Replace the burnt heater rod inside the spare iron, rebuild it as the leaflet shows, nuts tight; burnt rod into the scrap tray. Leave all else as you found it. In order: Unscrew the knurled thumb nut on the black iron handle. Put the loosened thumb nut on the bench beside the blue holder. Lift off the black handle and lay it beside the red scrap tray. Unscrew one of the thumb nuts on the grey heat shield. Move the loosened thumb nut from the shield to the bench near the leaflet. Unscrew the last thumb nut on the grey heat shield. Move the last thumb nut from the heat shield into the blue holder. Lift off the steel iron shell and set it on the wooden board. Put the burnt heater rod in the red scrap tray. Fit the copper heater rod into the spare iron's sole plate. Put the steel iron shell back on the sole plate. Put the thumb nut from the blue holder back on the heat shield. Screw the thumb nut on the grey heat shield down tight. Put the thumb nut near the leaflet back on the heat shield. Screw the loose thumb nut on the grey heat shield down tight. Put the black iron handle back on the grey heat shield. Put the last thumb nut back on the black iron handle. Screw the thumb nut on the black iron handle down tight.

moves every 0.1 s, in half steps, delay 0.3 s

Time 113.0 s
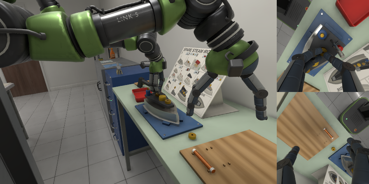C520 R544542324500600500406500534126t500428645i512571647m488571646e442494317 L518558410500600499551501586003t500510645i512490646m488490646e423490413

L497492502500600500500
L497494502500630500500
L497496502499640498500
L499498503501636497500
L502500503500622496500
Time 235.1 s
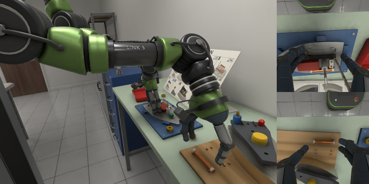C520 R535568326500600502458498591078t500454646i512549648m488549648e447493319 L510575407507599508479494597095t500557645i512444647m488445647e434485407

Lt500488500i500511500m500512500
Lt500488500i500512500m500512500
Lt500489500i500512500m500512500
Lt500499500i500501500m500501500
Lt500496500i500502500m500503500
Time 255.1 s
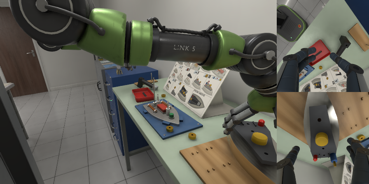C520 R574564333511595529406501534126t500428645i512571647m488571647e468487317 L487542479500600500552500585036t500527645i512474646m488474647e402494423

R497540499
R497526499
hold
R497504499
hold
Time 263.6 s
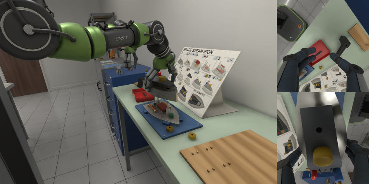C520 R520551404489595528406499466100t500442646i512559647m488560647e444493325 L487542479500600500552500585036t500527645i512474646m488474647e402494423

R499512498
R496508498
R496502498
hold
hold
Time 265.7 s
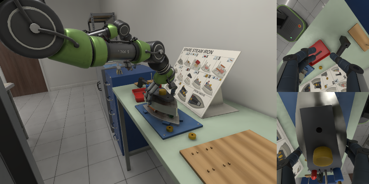C520 R520566404489595528406499466100t500442646i512559647m488560647e446493327 L487542479500600500552500585036t500527645i512474646m488474647e402494423

R498510497
R499508498
R499508498
R499506498
hold
hold
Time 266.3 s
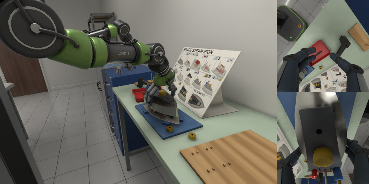C520 R520568404489595528406499466100t500442646i512559647m488560647e446493327 L487542479500600500552500585036t500527645i512474646m488474647e402494423

hold
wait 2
R497504499
R497510499
R497514499
R499512498
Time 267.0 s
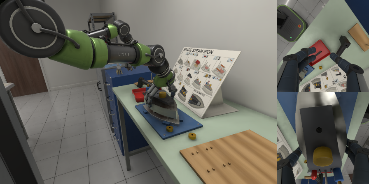C520 R520569404489595528406499466100t500442646i512559647m488560647e446493327 L487542479500600500552500585036t500527645i512474646m488474647e402494423

hold
hold
hold
hold
R499500498
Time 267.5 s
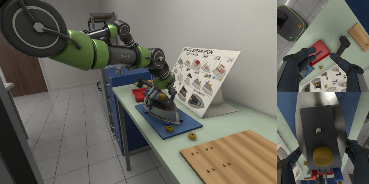C520 R520572404489595528406499466100t500442646i512559647m488560647e447492328 L487542479500600500552500585036t500527645i512474646m488474647e402494423

R499504498
R499506498
R499506498
hold
hold
hold
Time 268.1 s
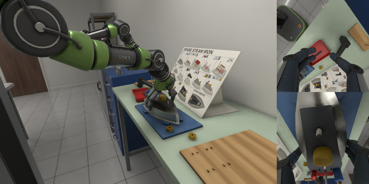C520 R520573404489595528406499466101t500442645i512559647m488560647e447492328 L487542479500600500552500585036t500527645i512474646m488474647e402494423

hold
R499496498
hold
hold
hold
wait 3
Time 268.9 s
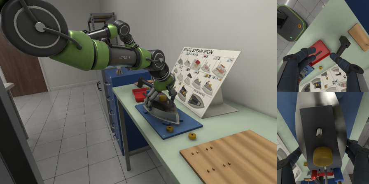C520 R520573404489595528406499466101t500442645i512559647m488560647e448492328 L487542479500600500552500585036t500527645i512474646m488474647e402494423

hold
R499498498t500521501i500483501m500481501
Rt500506501i500495501m500495501
Rt500499500i500501500m500501500
Rt500498500i500502500m500502500
Rt500497500i500503500m500503500
Rt500495500i500504500m500504500
Rt500488500i500511500m500510500
Rt500490500i500508500m500507500
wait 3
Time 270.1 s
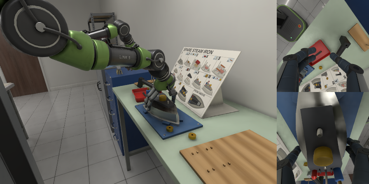C520 R520573404489595528406499466121t500431645i512569647m488570647e448492328 L487542479500600500552500585036t500527645i512474646m488474647e402494423

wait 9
L498500489500502500500
L499502454500506500500
R497496499 L500506414500512500500
R496486498 L501510379500516500500
R496470498 L500512363500518500500
R496450498 L499514357500518500500
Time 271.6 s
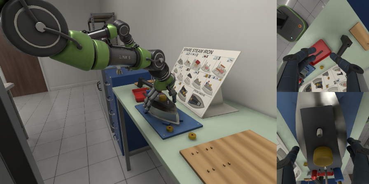C520 R520573404489595528406499466126t500427645i512571647m488572647e448492328 L487542475500600500554500584036t500527645i512474646m488474647e401494422

R500434496 L501514356498520501500
R503420482497504499500 L501514356498520501500
R510418462496508500500 L501514356498520501500
R520430428491516501500 L501514356497518499500
R528450398488524503500 L508512356497520499500
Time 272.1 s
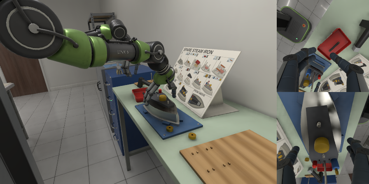C520 R520563403490596528406499467126t500427645i512571647m488572647e445493326 L488545444500600501565500576036t500527645i512474646m488474647e391494418

R533466378486530504500 L521510358497520499500
R536474372483532503500 L537508362498520501500
R537476369483532503500 L555504368500520500500
R537478369482532501500 L567500373498518501500
R534478369484532500500 L573498376497518499500
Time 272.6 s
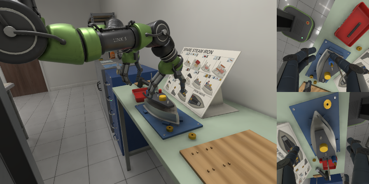C520 R526552384492597522402496483126t500427645i512571647m488572647e441494321 L491548415500600500575500566036t500527645i512474646m488474647e393494419

R534478369484532500500 L576498376497518499500
R535476370483532498500 L574498377499520498500
R535476370483532498500 L575498379499520498500
R535478370485532497500 L575500379499520498500
R534478373485530497500 L571512384497520499500
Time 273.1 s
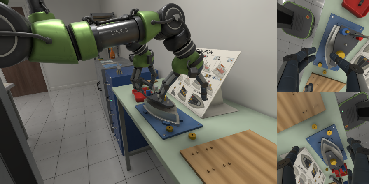C520 R533548359495599513400494504126t500427645i512571647m488572647e439494318 L504549392500600500582500557036t500527645i512474646m488474647e407493414

R531480384486528496500 L560542404497522499500
R527482400486524496500 L542572429500522500500
R521484421489520497500 L522586462499518498500
R515488442492516498500 L507582484499514498500
R507492465 L499568498499510498500
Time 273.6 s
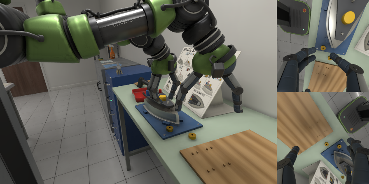C520 R541544331499600504404498528126t500427645i512571647m488572647e440494317 L520554367499600500591500542036t500527645i512474646m488474647e429486400

L497548502
L497528502499504498500
hold
hold
hold
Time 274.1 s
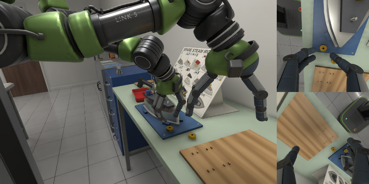C520 R543542323500600500406500534126t500427645i512571647m488572647e441494316 L521567365500600500593500536036t500527645i512474646m488474647e433483397

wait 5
R498498504 L498500504
R496498505
hold
hold
L497498502
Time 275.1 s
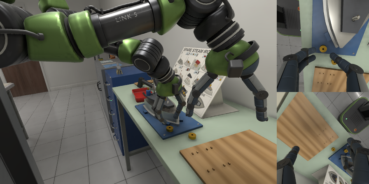C520 R543542323500600500406500534126t500427645i512571647m488572647e442494316 L521568365500600500594500535036t500527645i512474646m488474647e433483397

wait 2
L498516501
L501534502
L503544501
R498498501 L502542499498500501500
L500536500
